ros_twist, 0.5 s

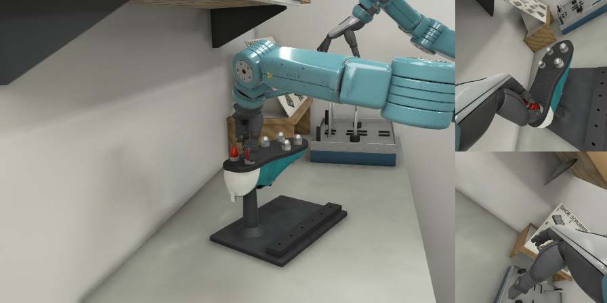R 532 -196 353, 0 0 -100, 100 0 0, 96, tips 15 -12 123, 21 106 124, 4 106 125. L 581 346 212, 0 0 -100, -71 70 0, 6, tips 16 -33 124, 15 -62 125, 7 -45 63. Base. Camera 197 1125 470, 47 -84 -28, -88 -48 -5

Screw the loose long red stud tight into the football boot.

right_twist: {linear: {x: 0.000, y: 0.000, z: 0.000}, angular: {x: 0.00, y: 0.00, z: 0.00}}
right_gripper: {position: 0.096}
right_thumb: {thumb_x: 0.000, thumb_y: 0.000, thumb_z: 0.000}
right_index: {index_x: 0.000, index_y: 0.000, index_z: 0.000}
right_middle: {middle_x: 0.000, middle_y: 0.000, middle_z: 0.000}
left_twist: {linear: {x: -0.001, y: -0.001, z: 0.000}, angular: {x: -0.01, y: 0.01, z: 1.45}}
left_gripper: {position: 0.009}
left_thumb: {thumb_x: 0.000, thumb_y: 0.021, thumb_z: 0.005}
left_index: {index_x: -0.002, index_y: -0.021, index_z: 0.005}
left_middle: {middle_x: 0.000, middle_y: 0.002, middle_z: 0.002}
cmd_vel: {linear: {x: 0.000, y: 0.000}, angular: {z: 0.000}}
